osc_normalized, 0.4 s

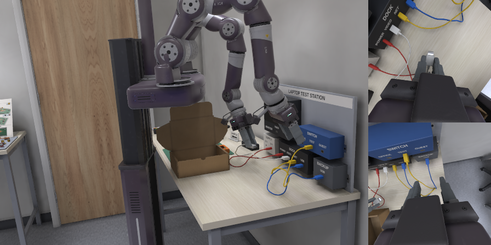R 458 -183 211, 44 16 -88, 34 -94 -1, 51. L 327 46 126, 31 -33 -89, -73 -69 0, 20. Base. Camera 219 -1294 540, -12 97 -22, 99 11 -7

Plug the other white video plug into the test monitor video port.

[0.000, 0.000, 0.000, 0.000, 0.000, 0.000, -0.08, 0.153, 0.214, 0.135, 0.001, -0.002, 0.622, 0.99, 0.000, 0.000, 0.000]
